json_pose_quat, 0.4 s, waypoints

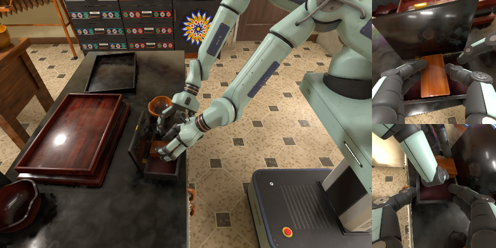R 725 -77 47, 39 63 -67, 92 -25 29, 81, tips 0 -52 177, 15 44 178, -15 59 178. L 757 1 69, 74 -6 -67, -16 -98 -9, 47, tips 0 36 176, 15 -26 176, -15 -40 178. Camera 676 515 686, 0 -71 -70, -100 1 -1
{"right": {"position": [0.725, -0.077, 0.047], "rotation": [0.121, -0.690, -0.601, -0.385], "gripper": 0.081, "thumb": [0.000, -0.052, 0.177], "index": [0.015, 0.044, 0.178], "middle": [-0.015, 0.059, 0.178]}, "left": {"position": [0.757, 0.001, 0.069], "rotation": [0.007, -0.908, 0.090, -0.408], "gripper": 0.047, "thumb": [0.000, 0.036, 0.176], "index": [0.015, -0.026, 0.176], "middle": [-0.015, -0.040, 0.178]}}

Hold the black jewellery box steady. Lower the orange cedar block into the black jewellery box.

{"right": {"position": [0.725, -0.078, 0.041], "rotation": [0.130, -0.696, -0.597, -0.378], "gripper": 0.067, "thumb": [0.000, -0.049, 0.176], "index": [0.015, 0.046, 0.178], "middle": [-0.015, 0.050, 0.178]}, "left": {"position": [0.757, 0.001, 0.046], "rotation": [0.001, -0.909, 0.087, -0.408], "gripper": 0.033, "thumb": [0.000, 0.027, 0.174], "middle": [-0.015, -0.024, 0.175]}}
